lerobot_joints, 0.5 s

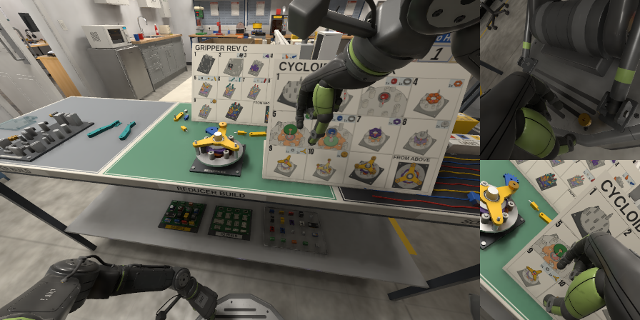R joints 115 42 -65 118 92 -106 69, 380 -131 1052, 0 0 -100, 99 11 0, 25, tips 15 19 124, 15 75 125, 7 44 74, -10 40 66, -21 39 59. L joints 34 35 -106 76 102 -28 -101, 187 133 344, 1 0 -100, 50 87 1, 23, tips 15 -20 124, 15 -74 125, 6 -43 74, -10 -40 66, -21 -39 60. Torso joints 240. Base. Head 0 41. Camera 105 0 1217, 75 0 -66, 0 -100 0
{"right_j1.pos": 115.5, "right_j2.pos": 41.9, "right_j3.pos": -64.7, "right_j4.pos": 117.8, "right_j5.pos": 91.7, "right_j6.pos": -105.7, "right_j7.pos": 69.2, "right_grip.pos": 26, "right_thumb_x.pos": 14.8, "right_thumb_y.pos": 19.0, "right_thumb_z.pos": 124.2, "right_index_x.pos": 15.3, "right_index_y.pos": 74.5, "right_index_z.pos": 125.2, "right_middle_x.pos": 6.7, "right_middle_y.pos": 43.8, "right_middle_z.pos": 73.7, "right_ring_x.pos": -10.1, "right_ring_y.pos": 39.9, "right_ring_z.pos": 66.1, "right_little_x.pos": -21.2, "right_little_y.pos": 39.0, "right_little_z.pos": 59.3, "left_j1.pos": 34.3, "left_j2.pos": 35.0, "left_j3.pos": -106.4, "left_j4.pos": 76.4, "left_j5.pos": 102.2, "left_j6.pos": -28.3, "left_j7.pos": -100.9, "left_grip.pos": 24, "left_thumb_x.pos": 14.9, "left_thumb_y.pos": -20.2, "left_thumb_z.pos": 124.3, "left_index_x.pos": 14.6, "left_index_y.pos": -73.8, "left_index_z.pos": 125.3, "left_middle_x.pos": 6.2, "left_middle_y.pos": -43.1, "left_middle_z.pos": 73.7, "left_ring_x.pos": -9.7, "left_ring_y.pos": -39.8, "left_ring_z.pos": 66.0, "left_little_x.pos": -21.0, "left_little_y.pos": -38.7, "left_little_z.pos": 59.9, "t1.pos": 240.1, "forward.pos": 0.0, "left.pos": 0.0, "turn_left.pos": 0.0, "pan.pos": 0.1, "tilt.pos": 41.3}

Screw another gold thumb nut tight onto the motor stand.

{"right_j1.pos": 117.1, "right_j2.pos": 40.8, "right_j3.pos": -64.1, "right_j4.pos": 115.1, "right_j5.pos": 92.7, "right_j6.pos": -106.9, "right_j7.pos": 67.9, "right_grip.pos": 26, "right_thumb_x.pos": 14.8, "right_thumb_y.pos": 19.6, "right_thumb_z.pos": 124.0, "right_index_x.pos": 15.1, "right_index_y.pos": 75.4, "right_index_z.pos": 125.8, "right_middle_x.pos": 6.6, "right_middle_y.pos": 43.9, "right_middle_z.pos": 73.4, "right_ring_x.pos": -10.1, "right_ring_y.pos": 40.0, "right_ring_z.pos": 66.3, "right_little_x.pos": -21.0, "right_little_y.pos": 39.0, "right_little_z.pos": 58.9, "left_j1.pos": 34.4, "left_j2.pos": 35.2, "left_j3.pos": -106.5, "left_j4.pos": 76.6, "left_j5.pos": 102.2, "left_j6.pos": -28.4, "left_j7.pos": -100.7, "left_grip.pos": 24, "left_thumb_x.pos": 15.3, "left_thumb_y.pos": -19.9, "left_thumb_z.pos": 124.0, "left_index_x.pos": 14.5, "left_index_y.pos": -73.3, "left_index_z.pos": 125.2, "left_middle_x.pos": 5.7, "left_middle_y.pos": -43.1, "left_middle_z.pos": 74.1, "left_ring_x.pos": -9.8, "left_ring_y.pos": -39.7, "left_ring_z.pos": 65.8, "left_little_x.pos": -20.8, "left_little_y.pos": -38.6, "left_little_z.pos": 60.0, "t1.pos": 223.3, "forward.pos": 0.0, "left.pos": 0.1, "turn_left.pos": 0.0, "pan.pos": 0.2, "tilt.pos": 41.3}
